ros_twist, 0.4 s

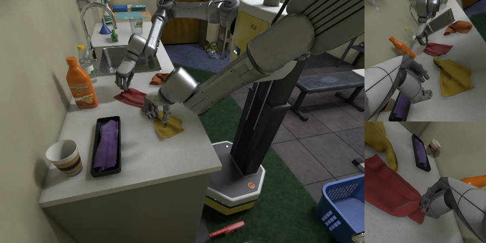R 670 -188 969, 16 -13 -98, 64 77 1, 0, tips 18 47 132, 24 61 135, 6 60 134, -11 59 131. L 558 186 1043, 3 -5 -100, -48 88 -6, 30, tips 15 -27 134, 25 -73 135, 6 -74 135, -11 -74 131. Base. Camera 641 734 1505, -23 -72 -66, -96 28 3

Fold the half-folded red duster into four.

right_twist: {linear: {x: -0.038, y: 0.033, z: 0.062}, angular: {x: -0.24, y: -0.31, z: 0.00}}
right_gripper: {position: 0.000}
right_thumb: {thumb_x: 0.000, thumb_y: 0.003, thumb_z: 0.000}
right_index: {index_x: 0.000, index_y: -0.002, index_z: -0.001}
right_middle: {middle_x: 0.000, middle_y: -0.003, middle_z: -0.002}
right_ring: {ring_x: 0.000, ring_y: -0.003, ring_z: 0.000}
left_twist: {linear: {x: 0.000, y: 0.000, z: 0.000}, angular: {x: 0.00, y: 0.00, z: 0.00}}
left_gripper: {position: 0.030}
left_thumb: {thumb_x: 0.000, thumb_y: 0.000, thumb_z: 0.000}
left_index: {index_x: 0.000, index_y: 0.000, index_z: 0.000}
left_middle: {middle_x: 0.000, middle_y: 0.000, middle_z: 0.000}
left_ring: {ring_x: 0.000, ring_y: 0.000, ring_z: 0.000}
cmd_vel: {linear: {x: 0.000, y: 0.000}, angular: {z: 0.000}}
